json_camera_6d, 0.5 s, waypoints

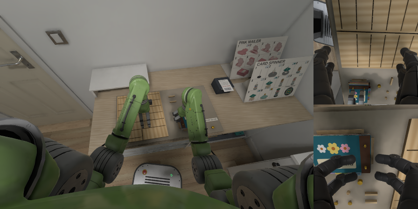R 167 90 797, 1 51 86, -99 14 -7, 32, tips 18 -24 130, 18 24 131, -18 24 131, -18 -24 131. L -72 55 721, 0 51 86, -16 -85 51, 126, tips 18 74 147, 18 -75 147, -18 -74 147, -18 74 147. Base. Camera 813, 0 -52 -86
{"right": {"position": [0.167, 0.090, 0.797], "rotation": [0.155, 0.848, -0.507, -0.988, 0.138, -0.071], "gripper": 0.032, "thumb": [0.018, -0.024, 0.130], "index": [0.018, 0.024, 0.131], "middle": [-0.018, 0.024, 0.131], "ring": [-0.018, -0.024, 0.131]}, "left": {"position": [-0.072, 0.055, 0.721], "rotation": [-0.987, 0.139, -0.081, -0.161, -0.847, 0.507], "gripper": 0.126, "thumb": [0.018, 0.074, 0.147], "index": [0.018, -0.075, 0.147], "middle": [-0.018, -0.074, 0.147], "ring": [-0.018, 0.074, 0.147]}, "base": [0.000, 0.000, 0.000]}

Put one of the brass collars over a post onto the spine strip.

{"right": {"position": [0.168, 0.090, 0.797], "rotation": [0.155, 0.848, -0.507, -0.988, 0.137, -0.072], "gripper": 0.032, "thumb": [0.018, -0.024, 0.130], "index": [0.018, 0.024, 0.131], "middle": [-0.018, 0.024, 0.131], "ring": [-0.018, -0.024, 0.131]}, "left": {"position": [-0.070, 0.055, 0.720], "rotation": [-0.987, 0.139, -0.082, -0.161, -0.847, 0.507], "gripper": 0.126, "thumb": [0.018, 0.074, 0.147], "index": [0.018, -0.074, 0.147], "middle": [-0.018, -0.074, 0.147], "ring": [-0.018, 0.074, 0.147]}, "base": [0.012, -0.065, 0.178]}
